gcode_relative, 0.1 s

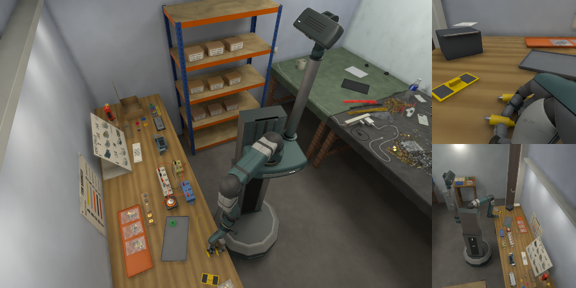R 376 -346 -3, 66 -3 -75, -6 -100 -1, 2, tips 18 34 106, 19 58 107, 6 43 66. Base. Camera 738 -422 1311, -65 13 -75, 20 98 0

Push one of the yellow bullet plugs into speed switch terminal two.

G91 G1 X-0.1 Y0.4 Z4.6 A0.0 B0.0 C0.1 S0.1
M100 (thumb) 0.1 -1.1 0.5
